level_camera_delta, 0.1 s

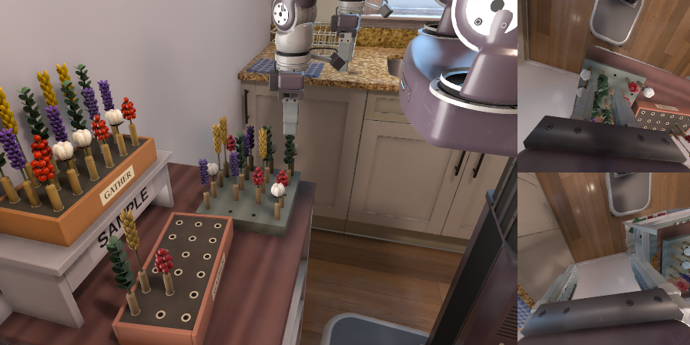R 232 264 971, 0 100 0, -32 0 -95, 94. L 66 322 695, 1 100 -1, -13 -1 -99, 34. Base. Camera 511, 0 54 84, 100 1 0

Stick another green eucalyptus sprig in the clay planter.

R500500500500500500500 L500516501500500500500 B500500500
